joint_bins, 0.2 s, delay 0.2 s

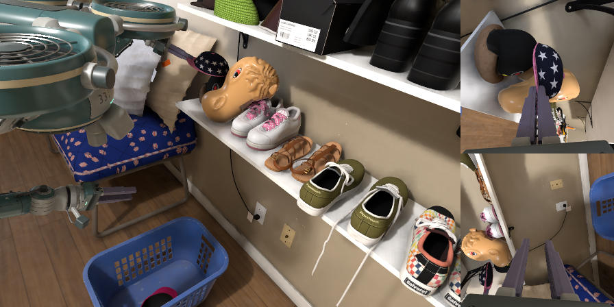R joints -38 41 -38 126 -83 -9 17, 196 -34 803, 69 65 -32, -44 3 -90, 25. L joints -49 40 93 119 -82 65 69, 246 493 1077, 93 8 -37, 37 0 93, 1. Torso joints 512. Camera 498 -675 1421, -3 84 -55, 99 11 12

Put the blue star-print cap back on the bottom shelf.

129 128 127 128 129 128 127 80 132 145 114 106 123 120 121 1 128
